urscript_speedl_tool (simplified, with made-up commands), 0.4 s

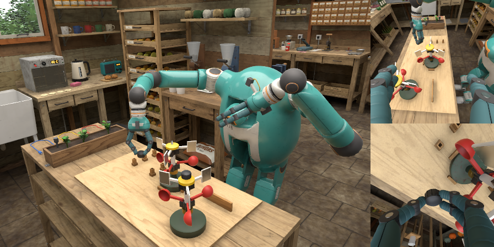R -207 530 1060, 0 97 -25, 100 0 0, 23, tips 0 -19 145, 12 20 147, -12 21 146. L 157 332 899, -61 62 49, 69 11 71, 126, tips 0 75 145, 12 -74 147, -12 -74 147. Base. Camera 715, -1 36 93, 100 3 0

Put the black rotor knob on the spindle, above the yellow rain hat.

right: speedl(in_tool([-0.039, 0.191, -0.119, -0.37, -0.15, -1.16]), a=5)
right: rq_move(239)
right: set_thumb([0.000, 0.000, 0.000])
right: set_index([0.000, 0.000, 0.000])
right: set_middle([0.000, 0.000, 0.000])
left: speedl(in_tool([0.000, 0.000, 0.000, 0.00, 0.00, 0.00]), a=5)
left: rq_move(0)
left: set_thumb([0.000, 0.000, 0.000])
left: set_index([0.000, 0.000, 0.000])
left: set_middle([0.000, 0.000, 0.000])
set_base([0.000, 0.000, 0.000])
